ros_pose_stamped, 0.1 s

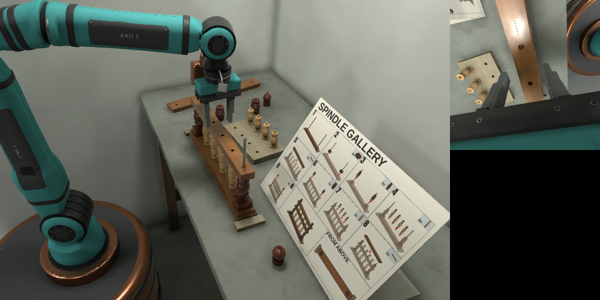R 550 -56 186, 0 -2 -100, -98 -19 0, 54. Camera 413 -864 718, 15 78 -61, 98 -19 0
pose: {position: {x: 0.5496, y: -0.0560, z: 0.1865}, orientation: {x: 0.770, y: -0.638, z: 0.006, w: 0.006}}
gripper: {position: 0.0536}

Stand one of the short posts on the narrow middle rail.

pose: {position: {x: 0.5584, y: -0.0088, z: 0.2332}, orientation: {x: 0.770, y: -0.638, z: 0.005, w: 0.006}}
gripper: {position: 0.0552}
